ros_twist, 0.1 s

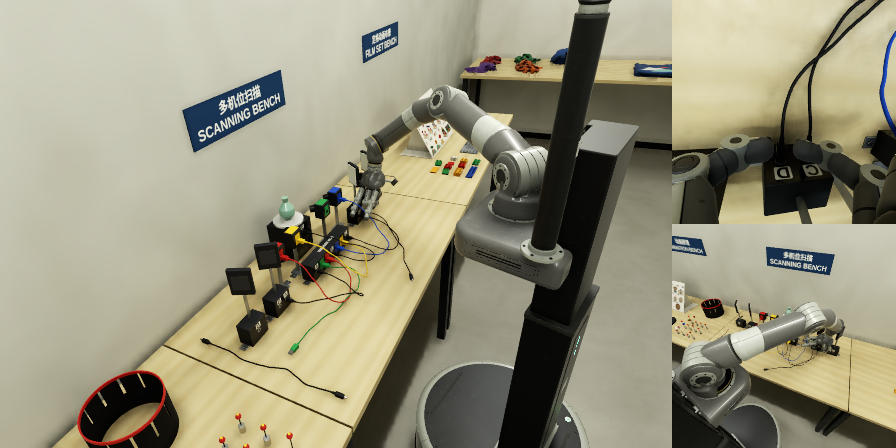R 714 -185 52, 0 20 -98, -26 95 19, 19, tips 0 -22 158, 30 125 157, 0 19 160, -30 125 157. Base. Camera -272 1027 956, 60 -60 -52, -74 -67 -8

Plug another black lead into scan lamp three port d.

twist: {linear: {x: -0.074, y: -0.148, z: 0.147}, angular: {x: 0.00, y: 0.00, z: 0.00}}
gripper: {position: 0.017}
thumb: {thumb_x: 0.000, thumb_y: 0.000, thumb_z: 0.000}
index: {index_x: 0.000, index_y: 0.000, index_z: 0.000}
middle: {middle_x: 0.000, middle_y: 0.000, middle_z: 0.000}
ring: {ring_x: 0.000, ring_y: 0.000, ring_z: 0.000}
cmd_vel: {linear: {x: 0.000, y: 0.000}, angular: {z: 0.00}}
